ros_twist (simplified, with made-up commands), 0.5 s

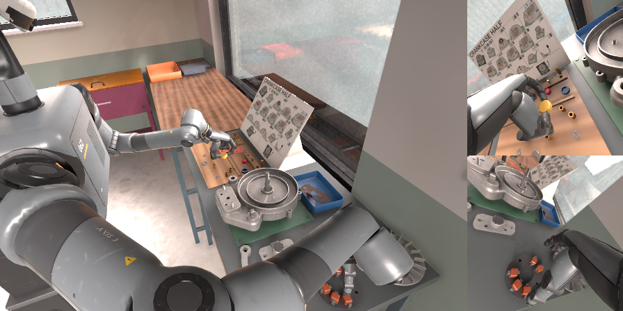R 620 -326 102, 0 -2 -100, 56 83 -2, 96, tips 17 -13 122, 29 106 123, 6 107 125, -13 40 66. L 505 263 92, -1 0 -100, -98 -22 1, 11, tips 17 -27 107, 26 -65 109, 6 -44 65, -13 -41 58. Base. Camera 286 -575 702, 24 78 -58, 93 -35 -8

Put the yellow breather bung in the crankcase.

right_twist: {linear: {x: 0.000, y: 0.000, z: 0.000}, angular: {x: 0.00, y: 0.00, z: 0.00}}
right_gripper: {position: 0.096}
right_thumb: {thumb_x: 0.000, thumb_y: 0.000, thumb_z: 0.000}
right_index: {index_x: 0.000, index_y: 0.000, index_z: 0.000}
right_middle: {middle_x: 0.000, middle_y: 0.000, middle_z: 0.000}
right_ring: {ring_x: 0.000, ring_y: 0.000, ring_z: 0.000}
left_twist: {linear: {x: -0.022, y: -0.203, z: 0.036}, angular: {x: 0.00, y: 0.00, z: 0.26}}
left_gripper: {position: 0.007}
left_thumb: {thumb_x: 0.000, thumb_y: 0.000, thumb_z: 0.000}
left_index: {index_x: 0.000, index_y: 0.000, index_z: 0.000}
left_middle: {middle_x: 0.000, middle_y: 0.000, middle_z: 0.000}
left_ring: {ring_x: 0.000, ring_y: 0.000, ring_z: 0.000}
cmd_vel: {linear: {x: 0.000, y: 0.000}, angular: {z: 0.000}}
